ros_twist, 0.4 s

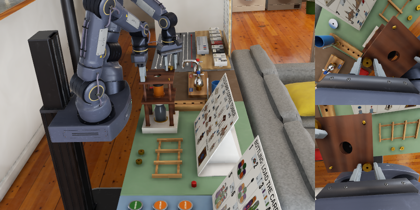R 251 33 286, 0 0 -100, -1 -100 0, 35. L 370 146 285, 0 0 -100, -87 -49 1, 35. Base. Camera 474 -1479 933, -10 88 -46, 99 7 -7

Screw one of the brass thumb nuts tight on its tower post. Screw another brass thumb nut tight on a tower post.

right_twist: {linear: {x: -0.002, y: -0.002, z: -0.001}, angular: {x: -0.02, y: -0.01, z: 2.15}}
right_gripper: {position: 0.035}
left_twist: {linear: {x: 0.001, y: 0.002, z: 0.000}, angular: {x: 0.01, y: -0.02, z: 2.15}}
left_gripper: {position: 0.035}
cmd_vel: {linear: {x: 0.000, y: 0.000}, angular: {z: 0.000}}
